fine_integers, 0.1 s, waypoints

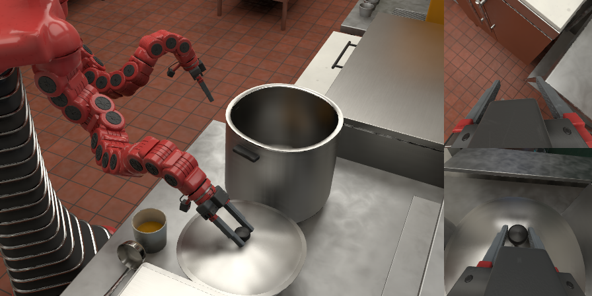R 480 -784 179, 55 -56 -63, -72 -69 -1, 44. L 642 41 63, 41 -10 -90, -2 -99 10, 80. Camera 112 -1667 1227, 26 74 -63, 95 -32 1
48028,-78408,17867,23634,-10096,11372,4361,64167,4146,6295,29690,11,6450,8000

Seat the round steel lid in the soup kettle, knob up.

47115,-78225,25175,23598,-9922,11488,3369,64120,4206,6308,29651,-58,6483,8000
